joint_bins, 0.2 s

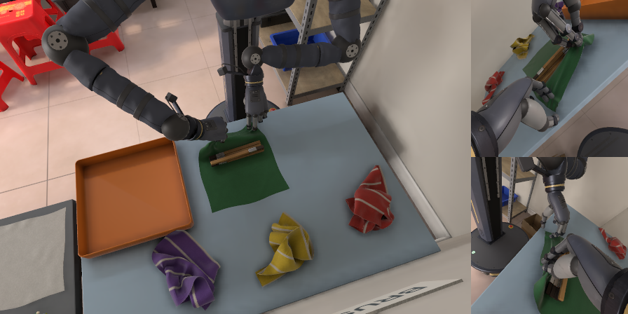R joints 61 64 -97 106 112 -52 -72, 344 -219 70, -17 0 -98, -14 99 3, 0, tips 15 39 125, 24 49 125, 7 50 127, -10 43 56, -22 42 51. L joints 29 11 -94 110 -10 -93 84, 296 -77 22, 2 -1 -100, -98 20 -2, 36, tips 15 -22 124, 24 -72 125, 6 -72 125, -10 -40 66, -22 -39 60. Torso joints 766. Base. Camera 829 -262 847, -44 10 -89, 28 96 -3

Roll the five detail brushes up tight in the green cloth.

128 128 128 128 128 128 128 0 128 128 128 128 128 128 128 128 128 128 128 128 128 128 128 128 128 128 127 128 130 128 94 128 128 128 128 128 128 128 128 128 128 128 128 128 128 128 128 128 128 128
